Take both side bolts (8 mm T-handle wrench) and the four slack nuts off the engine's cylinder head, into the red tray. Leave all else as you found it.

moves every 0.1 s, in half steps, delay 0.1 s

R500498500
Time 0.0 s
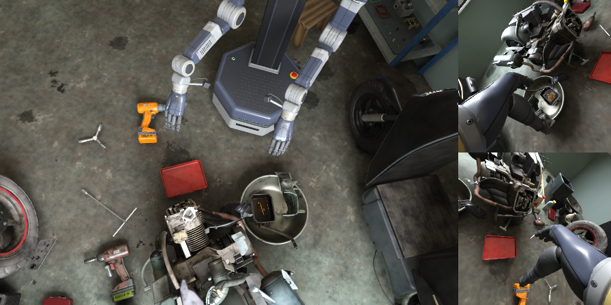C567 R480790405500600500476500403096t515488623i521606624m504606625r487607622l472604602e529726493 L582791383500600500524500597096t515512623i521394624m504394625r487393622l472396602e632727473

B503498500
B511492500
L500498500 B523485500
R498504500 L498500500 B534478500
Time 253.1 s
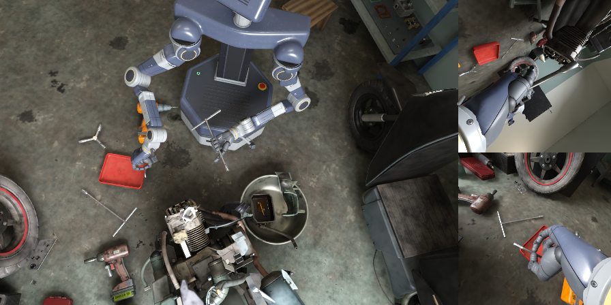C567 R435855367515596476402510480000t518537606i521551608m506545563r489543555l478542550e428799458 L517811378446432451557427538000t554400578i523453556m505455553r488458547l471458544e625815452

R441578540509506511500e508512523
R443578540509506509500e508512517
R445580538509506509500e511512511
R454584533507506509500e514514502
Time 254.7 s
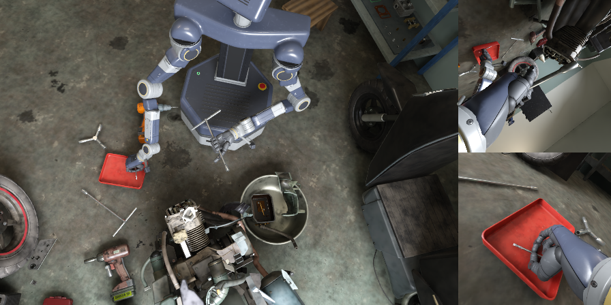C567 R415910381502599486401501488000t518537606i520551608m506545563r489543555l478542550e441810452 L517811378446432451557427538000t554400578i523453556m505455553r488458547l471458544e625815452

Rt500499500i500501500
Rt500498500i500502500
Rt500496500i500504500
Rt500495500i500505500
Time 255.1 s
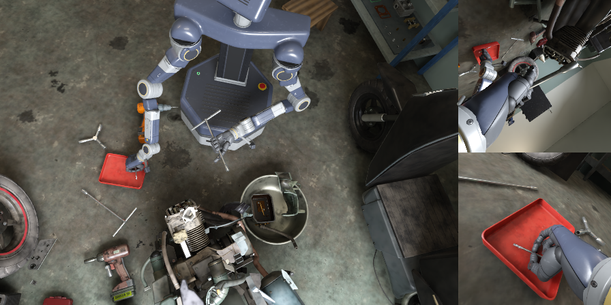C567 R415910381502599486401501488000t518535606i520553608m506545563r489543555l478542550e441810452 L517811378446432451557427538000t554400578i523453556m505455553r488458547l471458544e625815452

Rt500492501i499511500m500499505r500498503l501498504
Rt500496500i498509500m500498507r500498506l501497504
Rm500499507r500499504l500499504
Rm500500506r500500506l500500502
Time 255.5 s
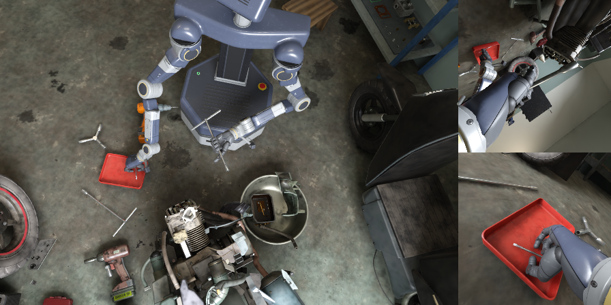C567 R415910381502599486401501488010t518529606i519564608m506543569r490540560l478539554e441810452 L517811378446432451557427538000t554400578i523453556m505455553r488458547l471458544e625815452

Ri499501500l501500502
R500488500r500500504l501500502
R500476500m500500501 L500498502
R500456500r500500502l500500502 L494496503
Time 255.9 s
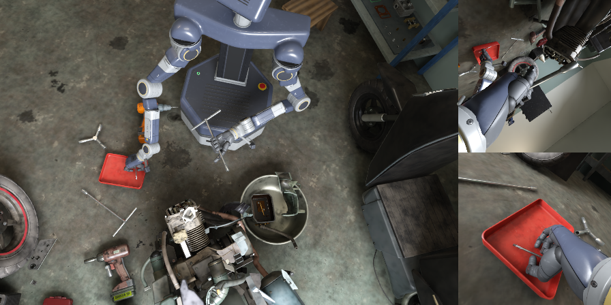C567 R415909381502599486401501488010t518529606i518565608m506543573r490541565l478540557e441810453 L517811378446432451557427538000t554400578i523453556m505455553r488458547l471458544e625815452

R500436498e474486531 L486494502
R499418492500500498500t499500500e467478529 L479494504504500500500
R496406483505498494500l501500501e464472518 L473494505506502501500
R492406467509494489500e461462488 L449488510508502499500
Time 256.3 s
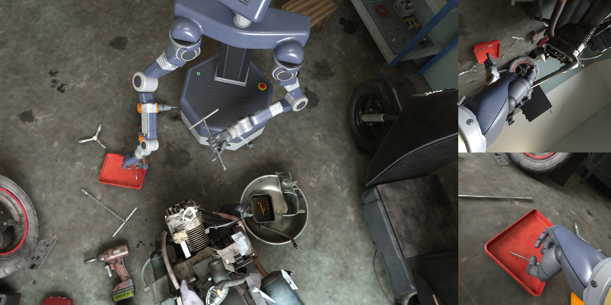C567 R415894380503599486401502488010t518529606i518565608m506543574r490541566l478540559e435807459 L513810379446433450557427537000t554400578i523453556m505455553r488458547l471458544e622817454

R488412446514492481500 L426484512510500499500
R489420436517492478500 L419480505510502501500
R489424436517492478500 L424482498510502501500
R489424438515490477500 L425486484510502503500
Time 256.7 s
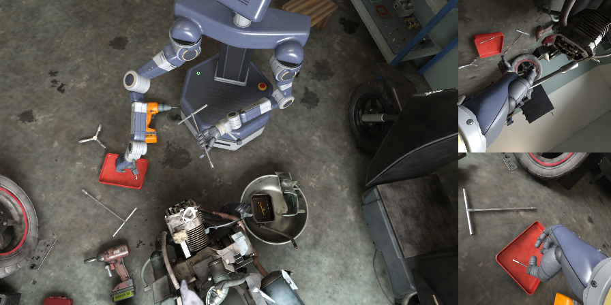C567 R413875369517598497403516483010t517529606i518565608m506543574r490541566l479540559e428798452 L498807380445436447558425532000t554400578i523453556m505455553r488458547l471458544e606822459

R488424440511490477500 L427488470510502505500
R490428447506488481500e492452447 L428494460510504505500
R489434457500486482500e492458463 L429498452511502505500
R486440466494486483500 L429500448513502506500
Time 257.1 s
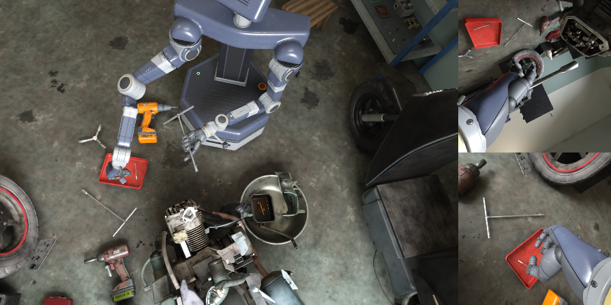C567 R411860357532594506408533477010t517529606i518565608m506543574r490541566l479540559e426787438 L481804373447436444561426527000t554400578i523453556m505455553r488458547l471458544e589825453

R487448474487486487500 L429502448514502504500
R488456483481484488500 L431506448516502500500
R487460491475482487500 L433510450520502498500
R486464496471482489500 L437512451525500495500
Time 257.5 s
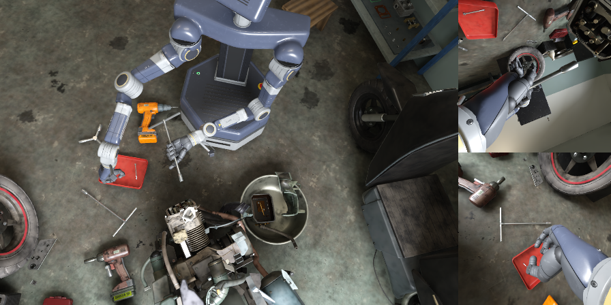C567 R408849351542591501416539462010t517529606i518565608m506543574r490541566l479540559e424783438 L466803361448441439563425519000t554400578i523453556m505455553r488458547l471458544e575823441

R486466498469484491500 L437512453527500489500
R486466498469484491500 L439516451530500485500
R488466499469484489500 L443518449534502484500
R488466499467484488500e499516530 L443516451536502482500
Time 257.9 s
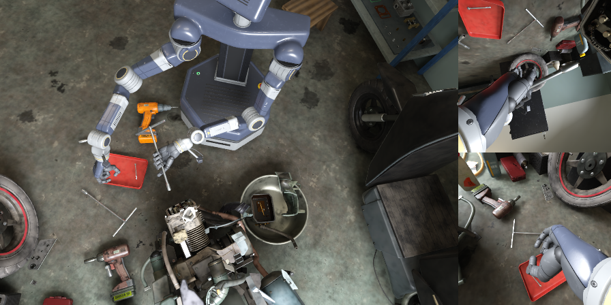C567 R405842350550586487425535443010t517529606i518565608m506543574r490541566l479540559e421786447 L452807350444457429557418504000t554400578i523453556m505455553r488458547l471458544e565815422

R486466498467484490500e501514524 L445514452536502480500
R486468498469482491500e504514515 L454512457530502483500
R486468498469482491500 L470510462523500488500
R486468498469484491500 L490512467515500494500
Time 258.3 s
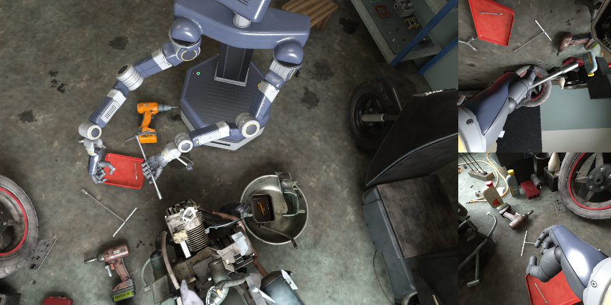C567 R403834349559577474436525427010t517529606i518565608m506543574r490541566l479540559e422790453 L442811338440481423546412486000t554400578i523453556m505455553r488458547l471458544e555799405

R486468498469484491500 L508514465
R488468497469482489500 L518518464
R488468497469482491500 L518514468504500500500
R490472497475486493500 L513510477
